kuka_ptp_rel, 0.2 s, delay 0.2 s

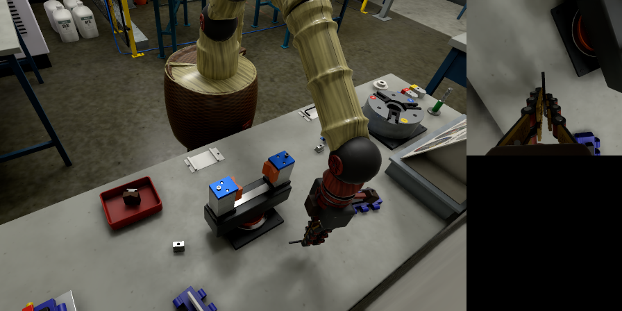R joints 31 40 19 64 0 57 101, 662 -376 70, 0 0 -100, -75 67 -1, 5. Torso joints 207. Camera 684 -769 692, -39 56 -73, 78 63 7

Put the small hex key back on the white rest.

PTP_REL {A1 0.92, A2 -5.35, A3 -0.43, A4 3.19, A5 0.15, A6 2.49, A7 -19.28}
GRIP(0.0)
